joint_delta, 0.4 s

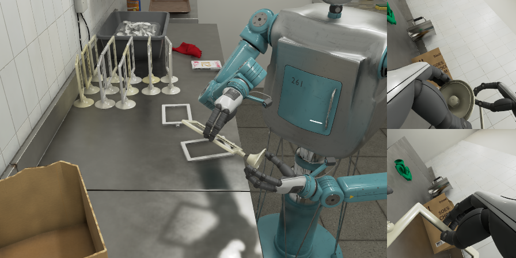R joints 45 12 -46 123 -9 -90 26, 531 -56 230, 55 -12 -83, 81 32 50, 9, tips 15 34 124, 23 58 125, 7 59 125. L joints 13 31 -42 101 29 23 103, 461 55 166, 16 -91 39, -98 -17 -1, 78, tips 14 -1 124, 21 -96 125, 5 -92 125. Torso joints 337. Camera 1168 500 767, -61 -60 -52, -70 71 1

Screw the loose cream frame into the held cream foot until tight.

R507503492496508500523491t501516495i499492497m499494497 L500500500500500500500485t502488501i500510501m500502500
